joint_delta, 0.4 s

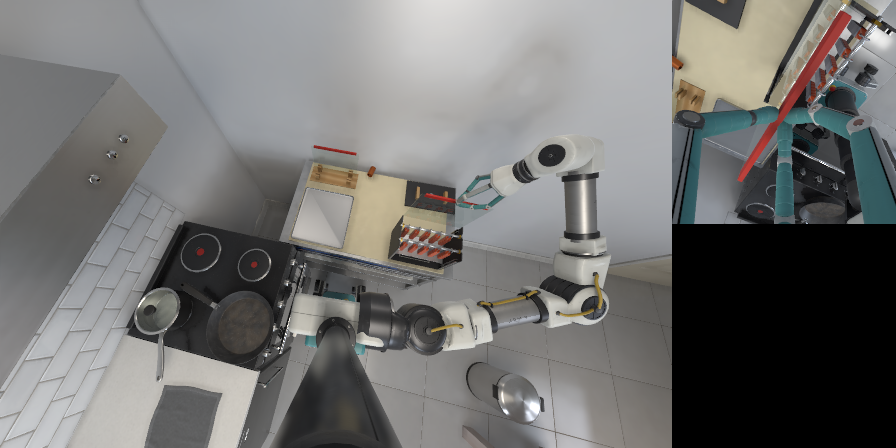R joints 94 76 -66 94 -72 110 31, 432 -370 442, 3 27 -96, -99 10 0, 0, tips 0 -11 198, 4 2 199, -3 2 199. Torso joints 492. Camera 32 -5 1131, 36 6 -93, 14 -99 -1

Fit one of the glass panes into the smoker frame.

R490510497512485491494546t500527488i466480479m535479478
